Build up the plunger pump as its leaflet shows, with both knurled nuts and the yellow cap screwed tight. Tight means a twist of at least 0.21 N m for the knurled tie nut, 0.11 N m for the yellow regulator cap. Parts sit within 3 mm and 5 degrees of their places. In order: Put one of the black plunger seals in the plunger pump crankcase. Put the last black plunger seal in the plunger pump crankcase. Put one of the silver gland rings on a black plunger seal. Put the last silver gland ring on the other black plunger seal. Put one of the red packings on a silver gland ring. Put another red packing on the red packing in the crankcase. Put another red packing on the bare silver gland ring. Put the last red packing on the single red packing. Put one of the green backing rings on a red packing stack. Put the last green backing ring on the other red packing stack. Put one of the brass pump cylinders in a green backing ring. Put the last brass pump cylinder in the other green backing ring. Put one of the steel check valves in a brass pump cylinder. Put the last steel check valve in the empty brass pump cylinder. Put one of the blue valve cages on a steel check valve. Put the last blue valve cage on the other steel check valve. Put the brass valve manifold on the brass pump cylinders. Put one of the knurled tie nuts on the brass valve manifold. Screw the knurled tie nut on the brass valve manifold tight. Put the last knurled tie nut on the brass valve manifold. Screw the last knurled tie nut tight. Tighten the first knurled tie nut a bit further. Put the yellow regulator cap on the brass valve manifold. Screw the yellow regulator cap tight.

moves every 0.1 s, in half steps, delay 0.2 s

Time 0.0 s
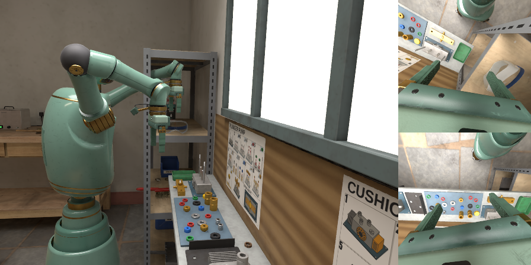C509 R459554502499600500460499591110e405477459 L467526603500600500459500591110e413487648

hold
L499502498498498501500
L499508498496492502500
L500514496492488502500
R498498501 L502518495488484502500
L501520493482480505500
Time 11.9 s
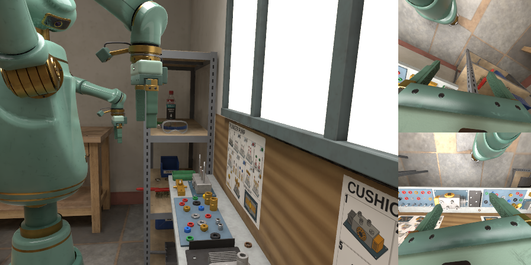C509 R468516398499600500462499593110e414435358 L396565585500600500459500591110e327491598

B522456464
B525450459
B527446456
B527446455
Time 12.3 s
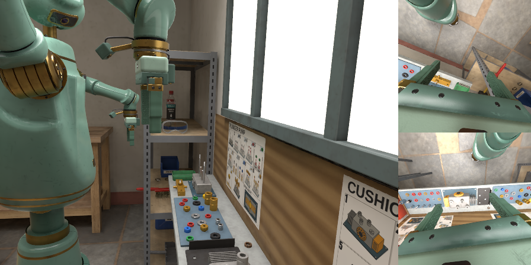C509 R475517379499600500470499595110e417435344 L418565572500600500466500594110e350491590

B526448457
B523453462
B519462469
B515472477
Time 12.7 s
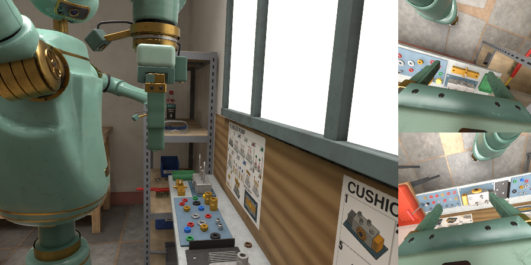C509 R482517348499600501483499599110e420435321 L451565546500600500479500598110e387491573

B509484487
R497496506
hold
hold
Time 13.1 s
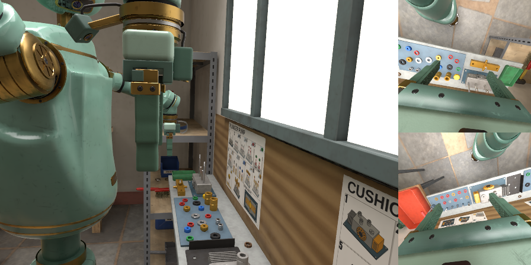C509 R484517330499600501490499600110e420435308 L468565530500600500486500599110e405491563

hold
hold
hold
hold
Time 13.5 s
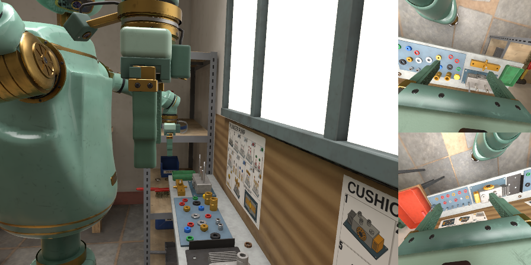C509 R483516331499600501490499600110e420435308 L467565531500600500486500599110e405491562

L509506495500500500460
L521516489500498500460
L536536483500490500460
L547558477500482500475
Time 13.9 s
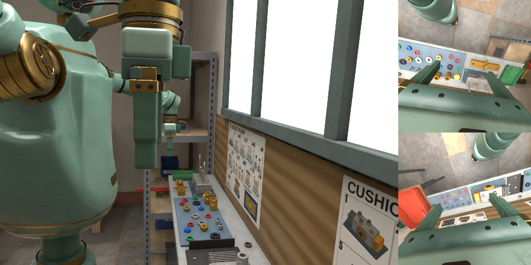C509 R483516331499600501490499600110e420435308 L468566530500600500486500599095e406491562

L550572475500476500500
L552576474500472500500
L556576477500470500500
L555576480499468498500
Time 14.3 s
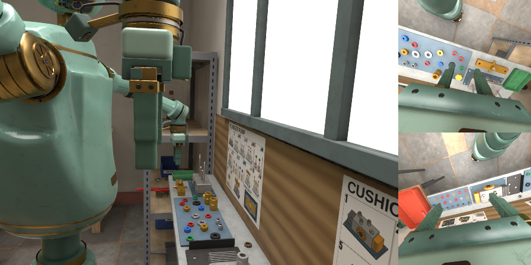C509 R483516331499600501490499600110e420435308 L477577526499600500474500597045e419498561

L555578484501468497500
L554578487501470497500
L545578491499476498500
L531574495500482500500
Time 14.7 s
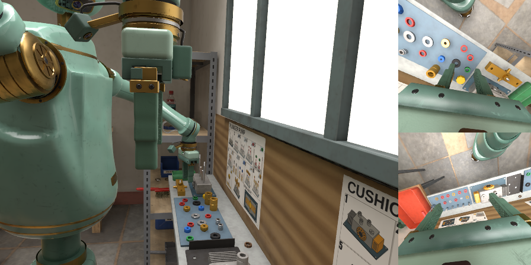C509 R483516331499600501490499600110e420435308 L491597521499600500450500587045e438510554

L517558498502490499500e526526477
L507538501501496497500
L501518502
hold
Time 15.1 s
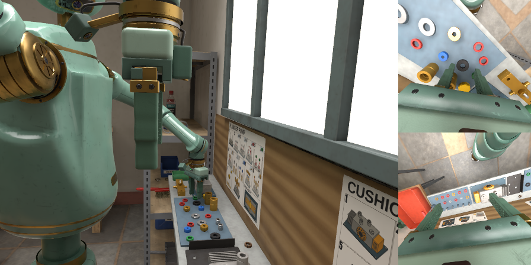C509 R483516331499600501490499600110e420434308 L496610520499600500441499581045e443516549

hold
hold
hold
hold
L504508498
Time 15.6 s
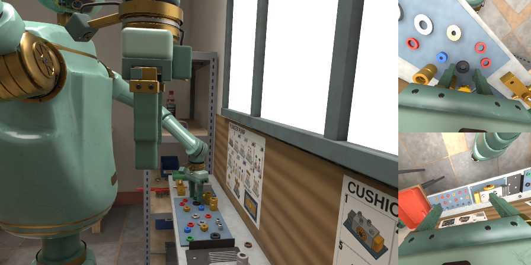C509 R483517331499600501490499600110e420434308 L496612520500600500441500581045e444517549

L508516498
L506520499
L502520499
hold
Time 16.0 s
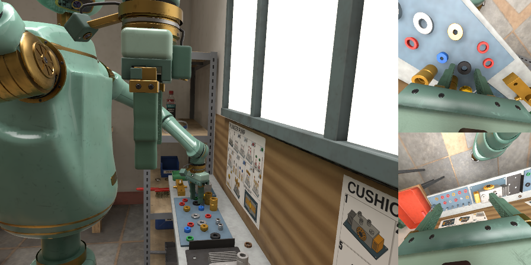C509 R483517331499600501490499600110e420434308 L498615520500600500441500581045e445519547

L500502500
hold
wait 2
L498500501500500500485
hold
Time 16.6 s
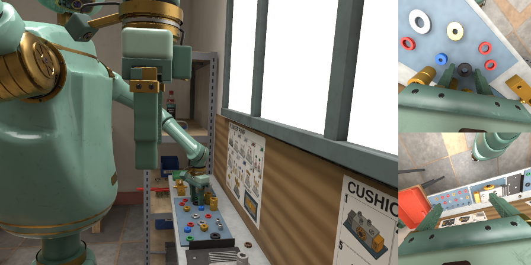C509 R483516331499600501490499600110e420434308 L498617520500600500441500581045e445520547

hold
L500498500
L500488500
L499468503
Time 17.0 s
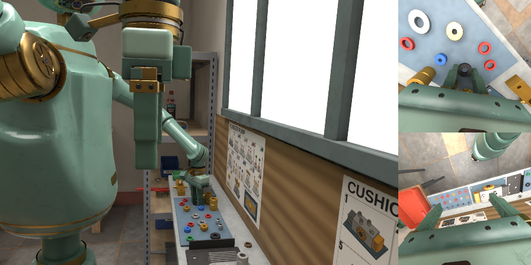C509 R483516331499600501490499600110e420434308 L498617520500600500441500581031e445520547

L498442513500496500500
L496420530500488500500
L493410542500480500500
L489410551498476501500
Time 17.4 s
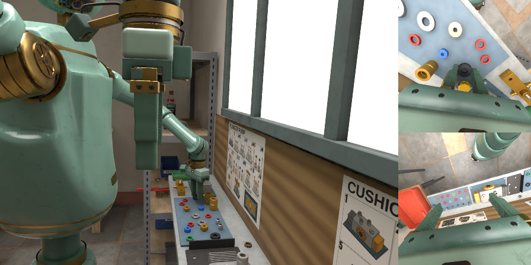C509 R483517331499600501490499600110e420434308 L497608522500600500439500579031e443516549

L488414561498472501500
L488420570499470503500
L492428577499470503500
L500436584501472502500
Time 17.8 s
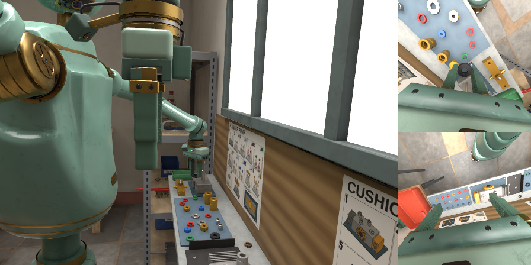C509 R483517331499600501490499600110e420434308 L495589534501600500425501566031e434505556

L513450588500474500500
L532466589500476500500
L541482576501482502500
L539494552500490500500
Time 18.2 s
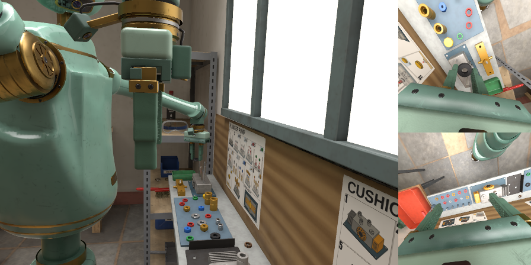C509 R483516331499600501490499600110e420434308 L497576552501600499413501549031e428499559

L527502529
hold
L501500502
hold
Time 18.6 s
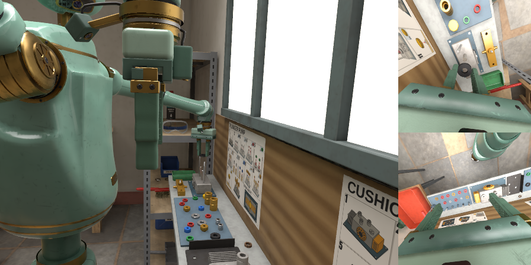C509 R484517331499600501490499600110e420434308 L504575562500600499410500543031e434500558

hold
hold
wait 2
L499516498501500502500
L501534497502500504500
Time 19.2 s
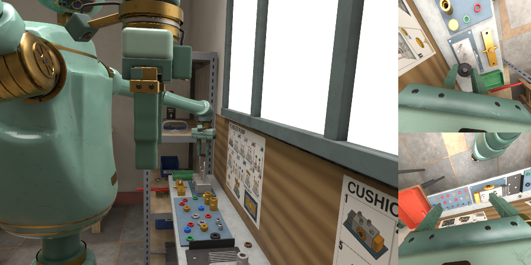C509 R483516331499600501490499600110e420434308 L504575562500600500410501543031e434501557

L502548499
L500552500e514514492
L500548500502500499500
L500536500
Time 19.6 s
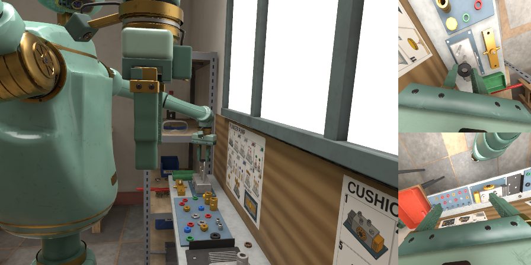C509 R483517331499600501490499600110e420434308 L504584562498600500410498543031e437503556

L499520498
hold
hold
hold
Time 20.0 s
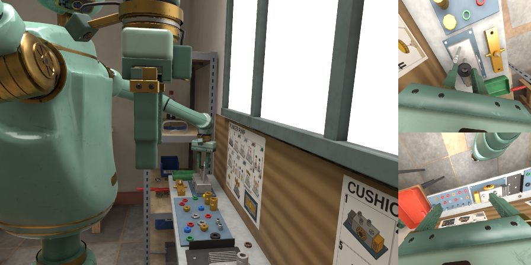C509 R483516331499600501490499600110e420435308 L504590562499600501410498543031e439506555

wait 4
L498504501
L498510501
L498516501
L500518500
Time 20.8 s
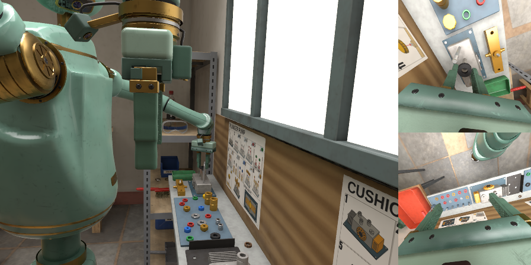C509 R483516331499600501490499600110e420435308 L504591562499600501410498543031e439506555

L500522500
L500530500
L500540500498498501500
L500546500
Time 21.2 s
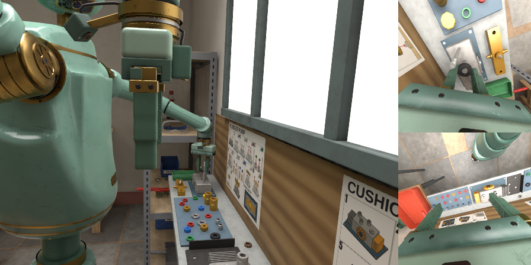C509 R483516331499600501490499600110e420435308 L504596562499600501410498543031e440509553

L500538500500500500500
L500526500
L500512500
L500504500
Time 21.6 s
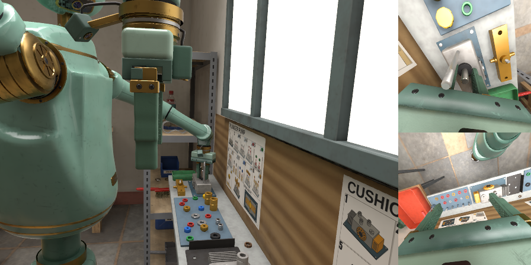C509 R483516331499600501490499600110e420435308 L504604562498600500410498543031e443513551

hold
hold
L500500500500500500514
hold
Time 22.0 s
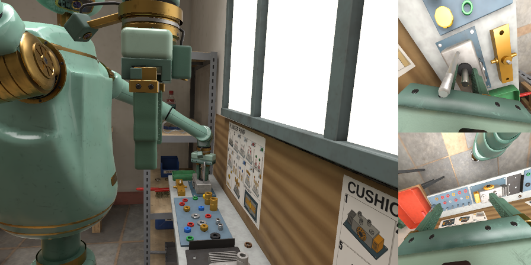C509 R483516331499600501490499600110e420435308 L504605562498600501410498543031e443514550

hold
hold
L497488499
L498468501
L500444500
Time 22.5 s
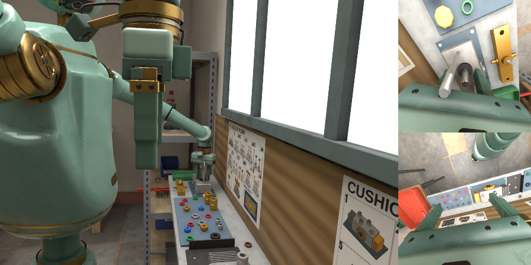C509 R483516331499600501490499600110e420435308 L504605562498600501410498543045e443514550

L499422498
L499408494500502500500
L499400485500504500500
L501400472501508502500
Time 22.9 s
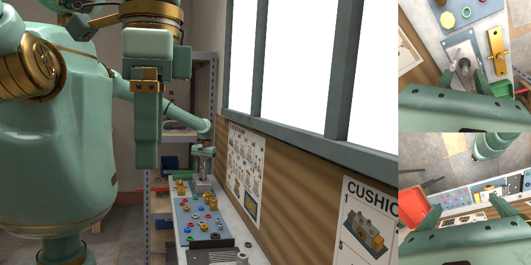C509 R483516331499600501490499600110e420435308 L504594562499600501410499543045e439508554

L502402458499512503500
L503408446499516503500e498462505
L504414436498518501500e504468503
L504422427498520501500
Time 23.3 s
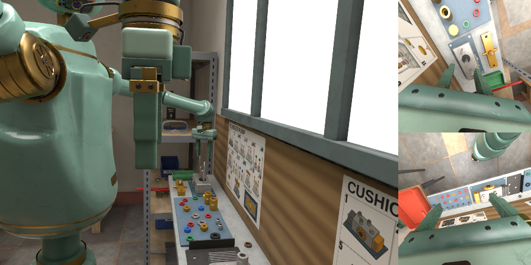C509 R483516331499600501490499600110e420435308 L504573556499600501412499548045e435500557

L505432418499522503500
L507442408501524502500
L509454402500524500500
L507466399498524501500
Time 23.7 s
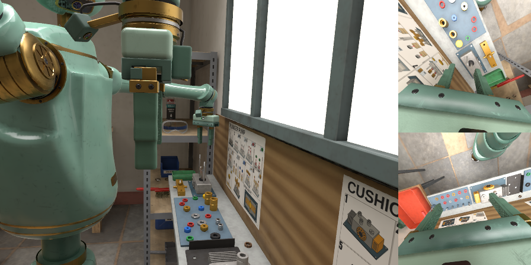C509 R483516331499600501490499600110e420435309 L506556541499600501420499560045e436494557

L508478396499524503500
L509490395499524503500
L508502393498522501500
L508512396498522501500
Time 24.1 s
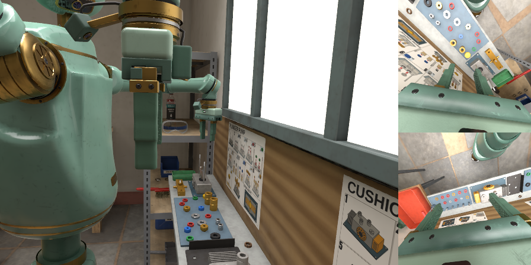C509 R483516331499600500490499600110e420435309 L508548519499600501433498574045e445492553

L508524396498524501500
L509536399500524500500
L508546405499522498500
L509554411497522499500
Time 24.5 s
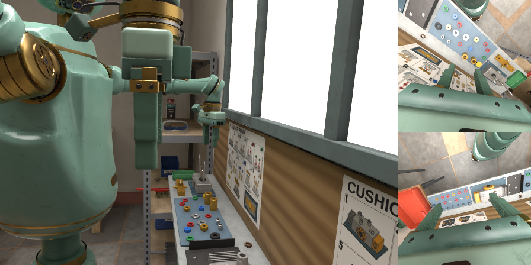C509 R483516331499600500490499600110e420435309 L510550496498600501446498584045e458493545

L507562417497524499500
L507570421499524498500
L507578428499522498500
L507584437499520498500
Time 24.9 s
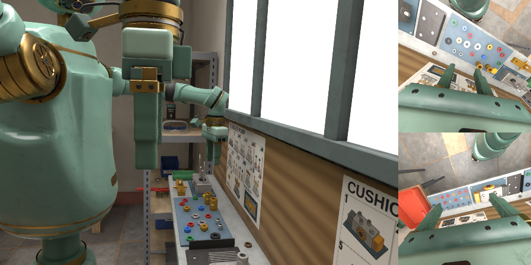C509 R483516331499600500490499600110e420435309 L512562476498600501462498593045e469500533

L506590444499518498500
L505594454499514498500
L504598466499510498500
L503592480
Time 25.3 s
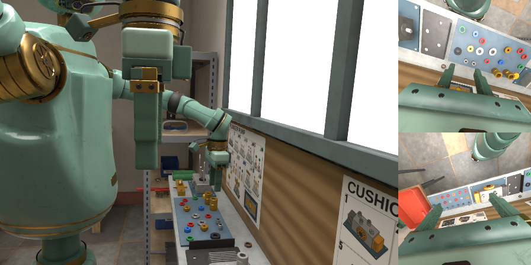C509 R483516331499600501490499600110e420435309 L513580461498600501477498597045e475512520

L501572493499502498500
L500552500
L502540504
L501532502
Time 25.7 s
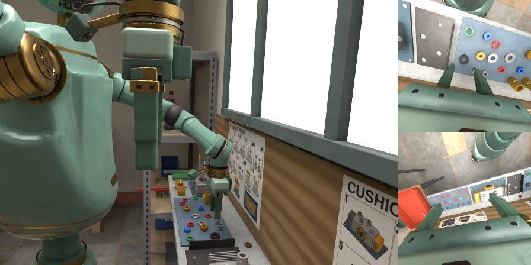C509 R483517331499600501490499600110e420435309 L513599456498600501482499598045e474523512

L500530500
L500528500
L501524502
L498516501
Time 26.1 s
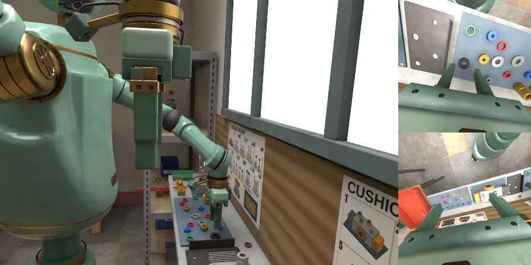C509 R483516331499600501490499600110e420435308 L513607456498600501482499598045e473527509

L500508500
L500500500
hold
hold
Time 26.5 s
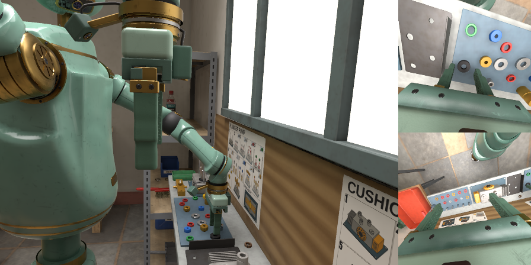C509 R483516331499600501490499600110e420435308 L513611456499600501482499598045e472529508

hold
L503512501
L504524500
L502526499
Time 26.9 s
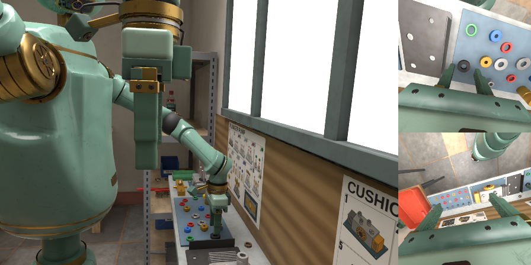C509 R483516331499600501490499600110e420435308 L513611456499600501482499598045e472529508

L500524500
L500514500
hold
hold
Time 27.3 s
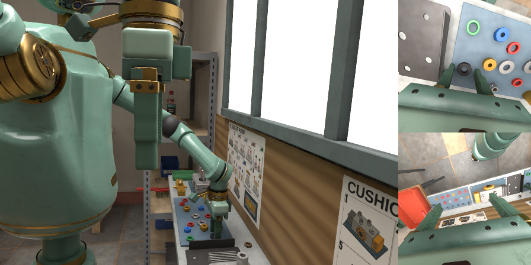C509 R483517331499600501490499600110e420435308 L514617456498600501482499598045e471532506

hold
hold
L500500500500500500485
hold
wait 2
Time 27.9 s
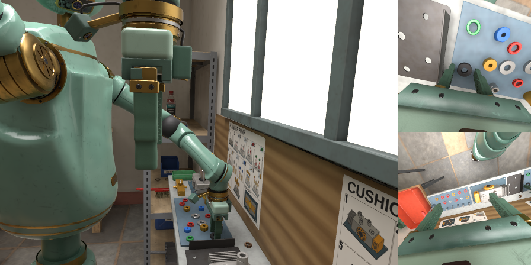C509 R483516331499600501490499600110e420435308 L514617456499600501482499598033e471532505

L498486501
L497464504
L492446523500502500500
L483434552500506500500
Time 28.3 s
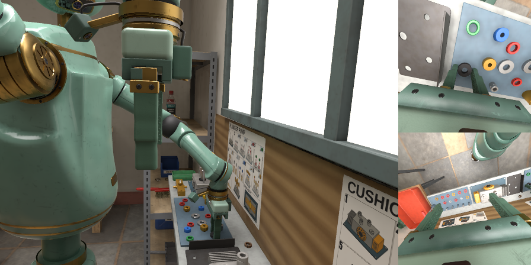C509 R483517331499600501490499600110e420435308 L514615456499600501482499598032e471532506

L473436576498512501500
L468446592499520503500
L466458598501524502500
L466466600501528502500
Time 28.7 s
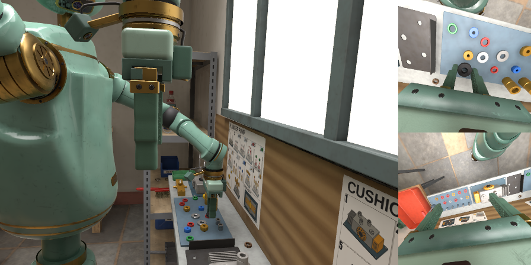C509 R483517331499600501490499600110e420435308 L510602468499600500488500599032e469525520

L465472603501530502500
L466476605500530500500
L467478607500530500500
L471480606501530502500
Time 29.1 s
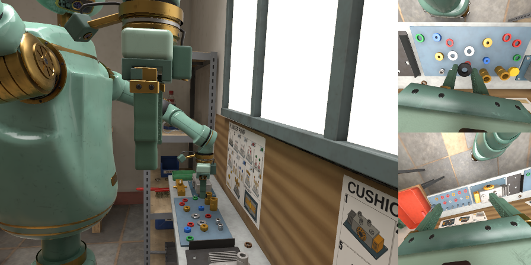C509 R483517331499600501490499600110e420435308 L502594493499600500513500599032e454516542

L474482607501530502500
L477482608501530502500
L481482608500530500500
L485484608500532500500
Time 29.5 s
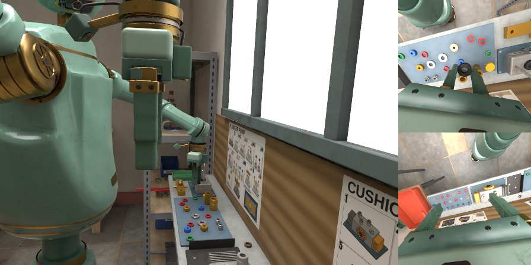C509 R483517331499600501490499600110e420435308 L496590513499600500532500595032e443512551

L491486609500532500500
L495488609500530500500
L503488610502530499500
L508490612502530499500
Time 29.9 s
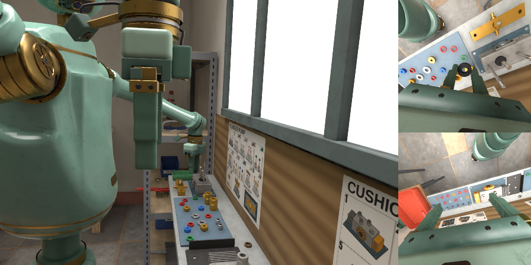C509 R483516331499600501490499600110e420435308 L494587537499600500553501585032e431506558

L516492610502526499500
L524494608503520501500e526500493
L532502597503514501500
L534512579502508499500
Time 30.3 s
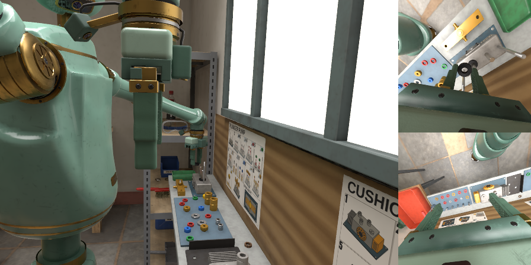C509 R483516331499600501490499600110e420435308 L496585561498600500569501572032e428504559

L525520550502504499500
L513524520
L504522503
hold
